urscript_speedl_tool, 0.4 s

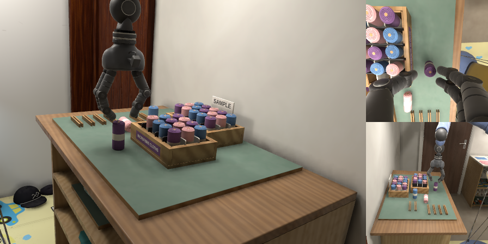R -149 217 814, 0 100 -1, -87 -1 -49, 44, tips 0 -34 177, 15 32 178, -15 33 179. Base. Camera 339, 2 28 96, 100 -8 0

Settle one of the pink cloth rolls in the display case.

speedl(in_tool([0.005, -0.140, -0.041, 0.00, -0.01, -1.32]), a=5)
rq_move(181)
set_thumb([0.000, 0.000, 0.000])
set_index([0.000, 0.000, 0.000])
set_middle([0.000, 0.000, 0.000])
set_base([0.000, 0.000, 0.000])
